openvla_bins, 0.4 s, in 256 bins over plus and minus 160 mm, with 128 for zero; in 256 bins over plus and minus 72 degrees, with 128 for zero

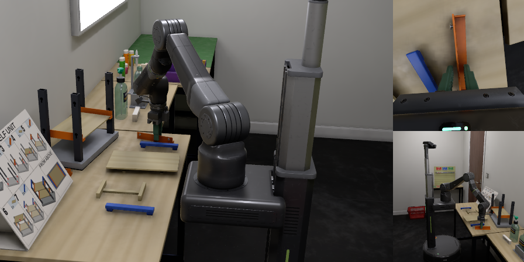R -162 22 2239, -3 92 38, 32 -35 88, 20. Base. Camera 1669, 3 -93 -37

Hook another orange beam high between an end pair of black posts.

128 128 128 128 129 128 1 128 128 128
